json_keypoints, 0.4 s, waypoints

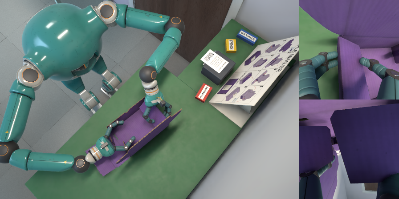R 556 -89 74, 10 98 -18, -99 11 8, 70, tips 0 -44 146, 12 44 146, -12 43 147. L 615 59 47, 59 -31 -75, -24 -95 20, 49, tips 0 32 134, 12 -34 138, -12 -34 138. Base. Camera 817 -140 1159, -26 20 -95, 70 71 -4
{"right": {"points": [544.2, -206.5, 96.1, 600.6, -94.1, 71.0, 511.2, -83.9, 77.9], "thumb": [0.0, -43.7, 146.1], "index": [11.5, 44.2, 146.2], "middle": [-11.5, 43.1, 146.7]}, "left": {"points": [544.3, 96.4, 136.2, 606.6, 26.8, 53.4, 623.4, 92.1, 39.7], "thumb": [0.0, 32.2, 133.7], "index": [11.5, -33.5, 137.6], "middle": [-11.5, -33.7, 138.0]}, "base": [0.0, 0.0, 0.000]}

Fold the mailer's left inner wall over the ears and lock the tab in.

{"right": {"points": [543.8, -207.0, 75.2, 600.7, -93.8, 55.4, 511.0, -83.7, 62.3], "thumb": [0.0, -45.1, 145.9], "index": [11.5, 43.0, 146.3], "middle": [-11.5, 43.5, 146.7]}, "left": {"points": [541.7, 79.5, 122.9, 611.4, 30.9, 31.7, 620.3, 97.9, 27.9], "thumb": [0.0, 31.2, 132.7], "index": [11.5, -32.7, 136.5], "middle": [-11.5, -32.9, 137.0]}}
